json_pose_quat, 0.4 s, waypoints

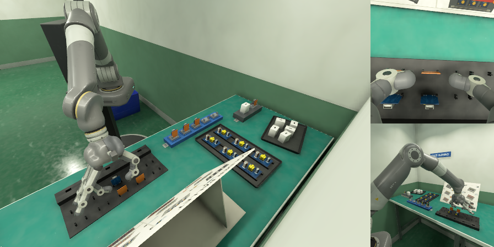R 309 -663 59, 23 -30 -92, -74 -67 3, 48, tips 0 -36 158, 30 124 157, 0 35 160, -30 123 158. Base. Camera 530 -987 564, 0 80 -61, 100 0 0
{"arm": {"position": [0.309, -0.663, 0.059], "rotation": [0.092, 0.898, -0.396, 0.171], "gripper": 0.048, "thumb": [0.000, -0.036, 0.158], "index": [0.030, 0.124, 0.157], "middle": [0.000, 0.035, 0.160], "ring": [-0.030, 0.123, 0.158]}, "base": [0.000, 0.000, 0.000]}

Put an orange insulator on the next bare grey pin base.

{"arm": {"position": [0.309, -0.664, 0.046], "gripper": 0.038, "thumb": [0.000, -0.032, 0.158], "middle": [0.000, 0.028, 0.160], "ring": [-0.030, 0.125, 0.157]}}
